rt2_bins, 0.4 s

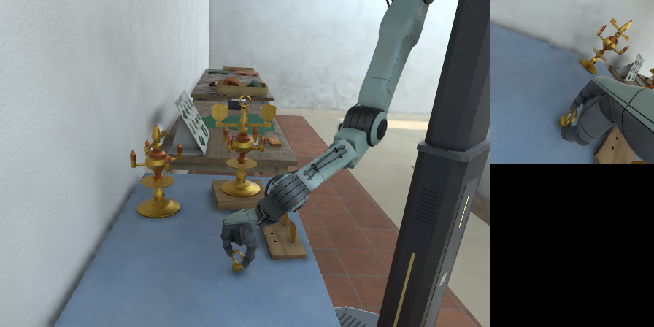R 186 509 49, 3 0 -100, 100 1 3, 23, tips 20 26 148, 20 84 149, 8 53 82, -14 48 74. Base. Camera -375 1058 602, 66 -66 -35, -69 -72 5

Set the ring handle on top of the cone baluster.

0 173 126 166 127 127 158 236 128 128 128 128 128 128 128 128 124 128 129 125 128 128 128
